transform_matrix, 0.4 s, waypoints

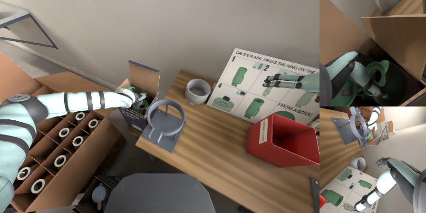R 400 -373 305, 44 -24 -87, 47 88 0, 81, tips 13 -24 95, 18 103 95, 3 103 97. L 562 98 -15, 0 0 -100, -89 46 0, 81, tips 14 16 100, 18 -89 104, 3 -92 104. Base. Head 0 45. Camera 188 -1 566, 53 0 -85, 0 -100 0
right matrix: -0.765 0.474 0.437 0.400 0.410 0.881 -0.237 -0.373 -0.497 -0.002 -0.868 0.305; gripper: 0.081; thumb: 0.013 -0.024 0.095; index: 0.018 0.103 0.095; middle: 0.003 0.103 0.097
left matrix: -0.457 -0.889 0.002 0.562 -0.889 0.457 -0.004 0.098 0.002 -0.003 -1.000 -0.015; gripper: 0.081; thumb: 0.014 0.016 0.100; index: 0.018 -0.089 0.104; middle: 0.003 -0.092 0.104
base: 0.000 0.000 0.000
head: 0.001 0.786

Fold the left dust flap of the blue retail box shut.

right matrix: -0.765 0.474 0.436 0.400 0.410 0.881 -0.238 -0.373 -0.497 -0.003 -0.868 0.306; thumb: 0.013 -0.025 0.096; index: 0.018 0.102 0.096; middle: 0.003 0.104 0.096
left matrix: -0.450 -0.893 0.001 0.563 -0.893 0.450 -0.003 0.098 0.002 -0.002 -1.000 0.004; thumb: 0.012 0.013 0.102; index: 0.018 -0.092 0.102
